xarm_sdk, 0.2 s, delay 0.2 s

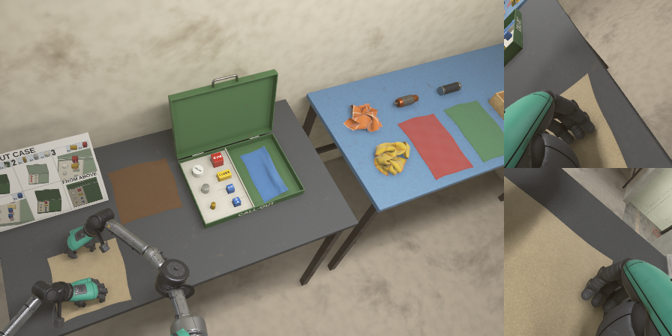R 635 -81 15, 0 0 -100, 18 98 0, 44, tips 14 17 124, 21 77 125, 4 76 125, -12 77 122, -28 79 110. L 447 -40 15, 0 -1 -100, 18 98 -1, 44, tips 15 -17 125, 21 -75 126, 4 -76 125, -12 -77 122, -28 -78 109. Base. Camera -136 -112 1637, 40 -37 -83, -53 -84 12
right.set_servo_cartesian([635.3, -81.1, 14.8, -180.0, 0.0, 169.4])
right.set_gripper_position(393)
right.move_thumb(14.2, 17.0, 124.4)
right.move_index(21.3, 76.6, 125.1)
right.move_middle(4.0, 76.3, 124.9)
right.move_ring(-12.4, 77.3, 121.9)
right.move_little(-28.0, 79.2, 109.6)
left.set_servo_cartesian([446.7, -40.0, 15.3, -179.7, 0.3, 169.8])
left.set_gripper_position(387)
left.move_thumb(14.8, -17.3, 124.8)
left.move_index(20.6, -75.5, 125.7)
left.move_middle(3.8, -76.4, 125.3)
left.move_ring(-12.3, -76.6, 121.8)
left.move_little(-27.7, -78.5, 109.3)
base.move(0.0, 0.0, 0.0)

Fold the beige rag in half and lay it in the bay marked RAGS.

right.set_servo_cartesian([635.1, -83.9, 10.0, -179.7, -0.2, 169.4])
right.set_gripper_position(305)
right.move_thumb(15.5, 26.5, 123.0)
right.move_index(21.3, 72.4, 125.1)
right.move_middle(4.0, 74.1, 124.8)
right.move_ring(-12.4, 71.3, 121.9)
right.move_little(-28.0, 73.2, 109.6)
left.set_servo_cartesian([447.4, -36.4, 10.9, -180.0, 0.3, 169.7])
left.set_gripper_position(306)
left.move_thumb(15.3, -24.9, 123.4)
left.move_index(20.7, -70.1, 125.2)
left.move_middle(3.8, -74.9, 125.3)
left.move_ring(-12.3, -69.6, 121.8)
left.move_little(-27.7, -71.5, 109.3)
base.move(0.0, -0.2, 0.0)
